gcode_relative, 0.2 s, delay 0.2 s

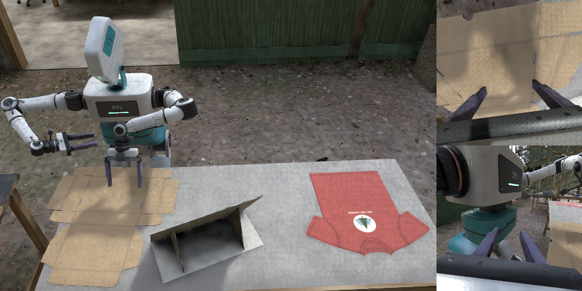R 203 -145 894, -44 88 -21, 90 42 -12, 59. L 488 59 862, 44 -4 -90, 8 100 0, 128. Base. Camera 1574 484 2045, -75 1 -66, 3 100 -2

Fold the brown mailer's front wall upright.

T1 G91 G1 X-0.1 Y0.6 Z1.6 A0.6 B4.6 C-2.7 S55.0
T2 G91 G1 X1.5 Y-1.0 Z-3.8 A-0.1 B-0.3 C0.1 S128.0
